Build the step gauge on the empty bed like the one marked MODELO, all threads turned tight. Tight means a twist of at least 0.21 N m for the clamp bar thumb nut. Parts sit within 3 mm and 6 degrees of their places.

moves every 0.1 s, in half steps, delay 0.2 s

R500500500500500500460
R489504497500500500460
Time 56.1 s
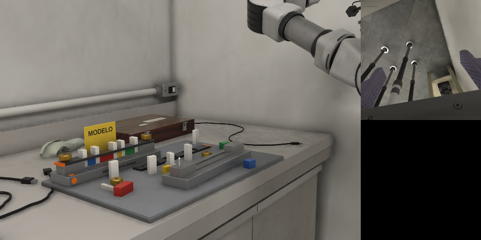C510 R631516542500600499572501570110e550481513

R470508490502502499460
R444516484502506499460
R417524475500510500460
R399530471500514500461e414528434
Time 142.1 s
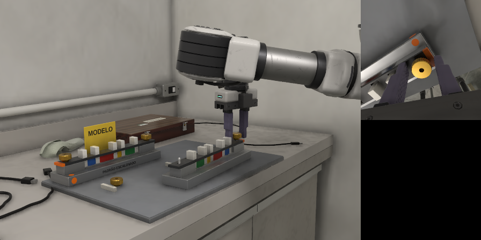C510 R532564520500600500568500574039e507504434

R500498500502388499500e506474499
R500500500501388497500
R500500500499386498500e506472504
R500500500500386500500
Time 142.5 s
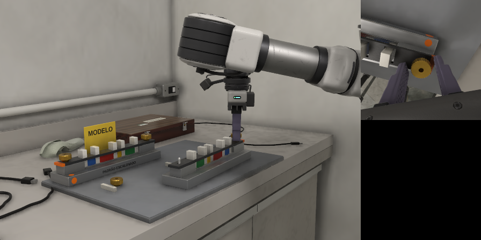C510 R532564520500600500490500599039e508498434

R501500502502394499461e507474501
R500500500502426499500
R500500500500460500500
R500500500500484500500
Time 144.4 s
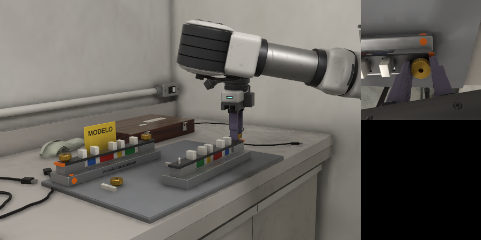C510 R532564521500600500561500580026e507504434

R499500498498616501500e497520504
R499500498498618501500
R499500498499618503500e498514501
R499500498499616503500
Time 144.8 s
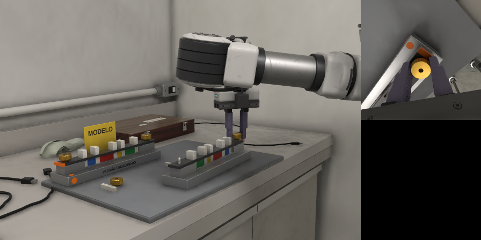C510 R532564521501600500600499504026e506509434

R499500498499616503500e499510503
R499500498499616503500
R497500499499616503500
R497500499499616503500e499512503
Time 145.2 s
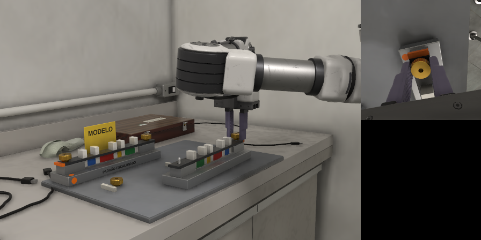C510 R533564521501600500567500426026e506512435

R497500499501616502500
R497500499501616502500e500512500
R497500499499616503500
R497500499499616503500e499508498
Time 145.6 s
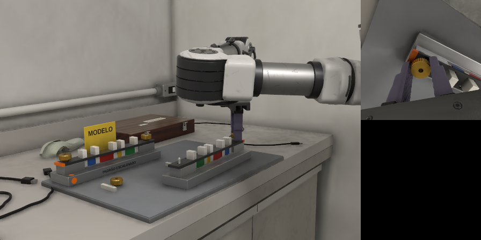C510 R533564520500600500486500401026e506516435

R497500499500618500500
R497500499498618501500e499508498
R497500499499616503500
R497500499499608503500
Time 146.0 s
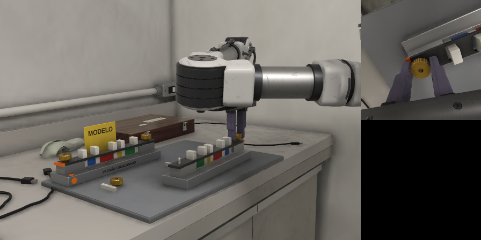C510 R533564520501600500414501448026e506518435

R497500499498568501500e498500501
hold
hold
R497500499501500502500
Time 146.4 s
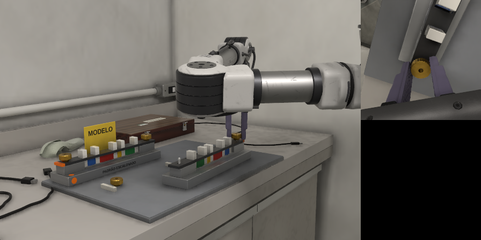C510 R532564520501600500400501508026e506519435

hold
hold
R500500500500500500500
hold
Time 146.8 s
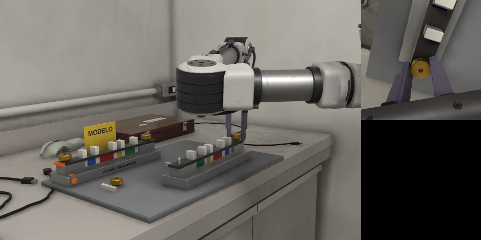C510 R532564520501600500400501509026e506519435

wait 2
R499500498500488500512
R497500499498472501500
R497500499500436500500
R497500499500402500500e500490496
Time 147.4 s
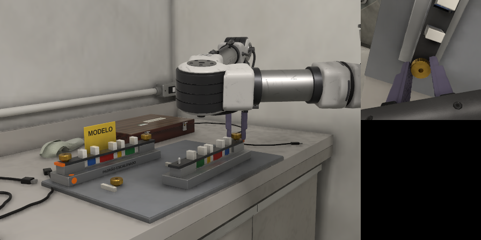C510 R532564520500600500400500500027e506519435

R500500500500386500500
R503500501500382500500e500484500
R503500501502382499500
R500498500502382499500e501488497
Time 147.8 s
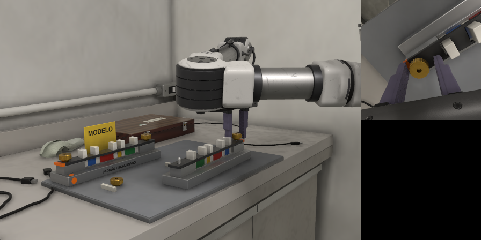C510 R532564520500600500431500428038e506517435

R500500500502382499500e502482499
R500500500500382500500
R500500500502382499500e502486499
R500500500502382499500
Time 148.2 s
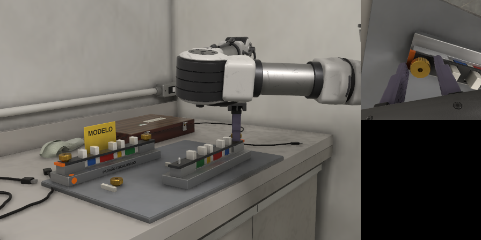C510 R532564520500600500513500401038e506514435

R500500500501382497500e502484499
R500500500501382497500
R500500500500382500500e502480499
R500500500500382500500
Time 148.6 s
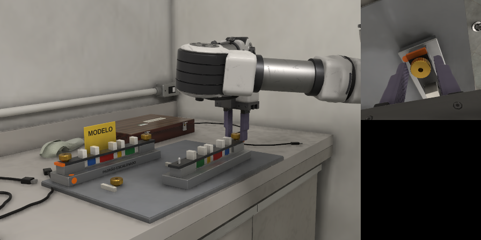C510 R532564520500600500585500447038e506511434

R500500500502382499500e504478498
R500500500501382497500
R500500500501382497500e504478498
R500500500500382500500
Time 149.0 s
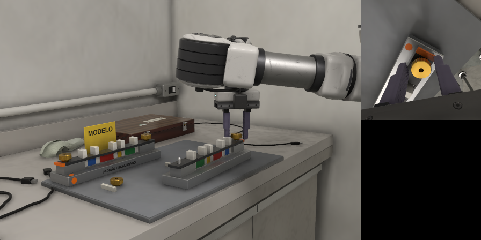C510 R532564520500600500594500533038e507506434

R500500500500382500500e504474498
R501500502502382499500
R500500500502382499500e505474497
R500500500501382497500
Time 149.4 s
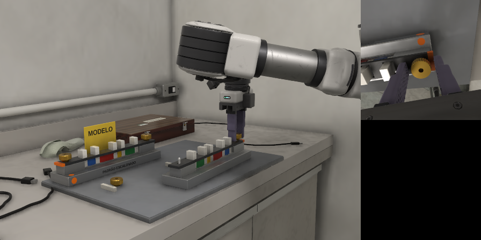C510 R532564520500600500534500594038e508501434

R500500500501382497500
R500500500500390500462e506472499
R500500500500422500500
R502498499500458500500
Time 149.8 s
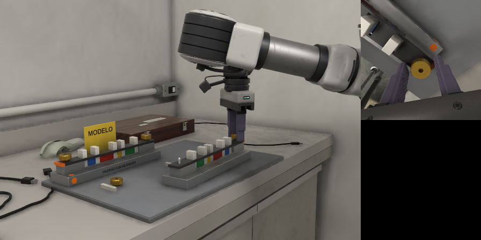C510 R532564520500600500450500586038e509496434

R500500500500484500500
R500500500500496500500
hold
hold
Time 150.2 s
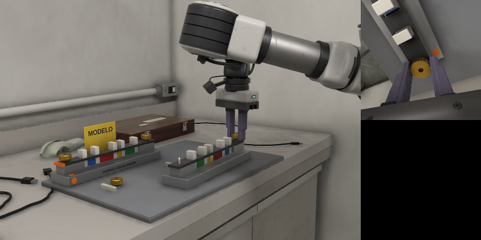C510 R532564520500600500434500575027e509495434

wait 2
R500500500500548500500
R500500500500594500500e495522498
R500500500500610500500
R500500500498612501500e494522501
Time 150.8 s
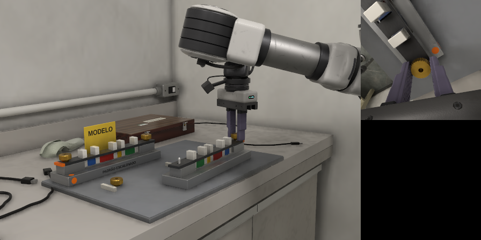C510 R532564520500600500464500593027e509497434

R500500500498614501500
R500500500501614502500e496522502
R499500498500612500500
R499500498498612501500e496520502
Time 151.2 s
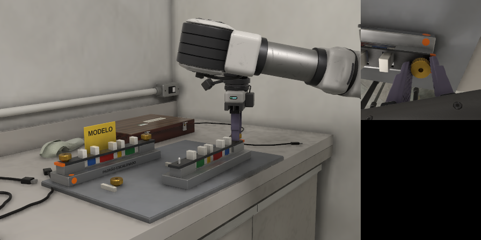C510 R532564520500600500546500589027e507502434

R500500500499612503500
R500500500499612503500e496520502
R499500498498612501500e498512501
R499500498498614501500
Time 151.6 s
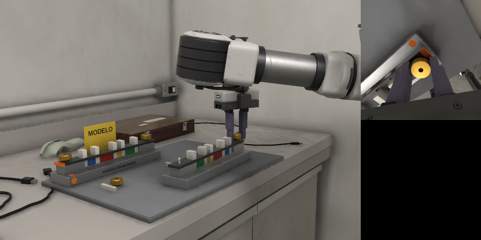C510 R532564520500600500597500525027e507508434

R499500498498614501500e497516499
R499500498499612503500
R499500498499612503500e498514501
R499500498499612503500
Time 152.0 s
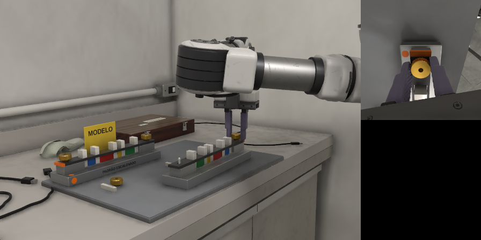C510 R532564520500600500582500443027e506511434

R499500498500612500500e499512498
R499500498500614500500
R499500498499614503500
R499500498499612503500e500510504
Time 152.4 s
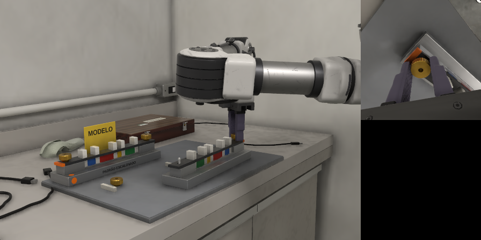C510 R532564520501600500512500401027e506514435

R499500498498612501500
R499500498498612501500e499506498
R499500498498612501500
R499500498498612501500e498510501
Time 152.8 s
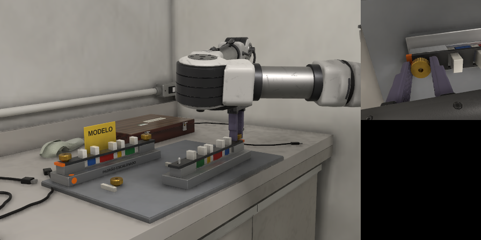C510 R532564521500600500433500426027e506517435

R499500498498614501500
R499500498499606503500e499506498
R499500498499566503500
hold
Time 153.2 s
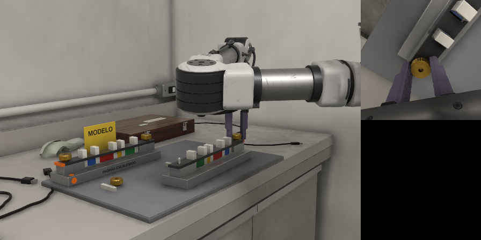C510 R533564521500600500400500499027e506519435

hold
R499500498500500500500
hold
hold
R499500498500488500512
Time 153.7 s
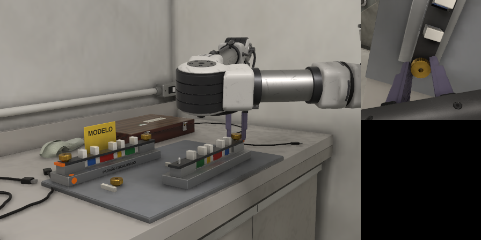C510 R532564521500600500400500510027e506520435

R499500498500472500500
R499500498500436500500e500492500
R500500500500402500500
R500500500499386498500
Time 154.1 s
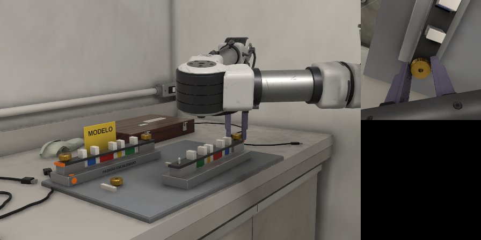C510 R532564520500600500400500494039e506519435

R500500500501382497500e501486497
R500500500502382499500
R500500500500382500500e500482496
R500500500500382500500
